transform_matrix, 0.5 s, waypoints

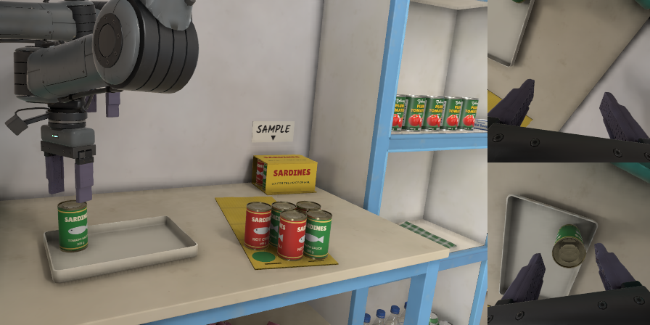R 71 149 120, 0 0 -100, -20 98 0, 72. L 229 319 252, 0 0 -100, 0 100 0, 94. Base. Camera -255 -583 361, 73 65 -22, 68 -73 6
right matrix: -0.980 -0.198 0.001 0.071 -0.198 0.980 -0.001 0.149 -0.001 -0.001 -1.000 0.120; gripper: 0.072
left matrix: -1.000 0.000 0.000 0.229 0.000 1.000 0.000 0.319 0.000 0.000 -1.000 0.252; gripper: 0.094
base: 0.000 0.000 0.000

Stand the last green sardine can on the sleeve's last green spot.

right matrix: -0.980 -0.198 0.000 0.070 -0.198 0.980 -0.001 0.147 0.000 -0.001 -1.000 0.082
left matrix: -1.000 0.000 0.000 0.228 0.000 1.000 0.000 0.319 0.000 0.000 -1.000 0.251
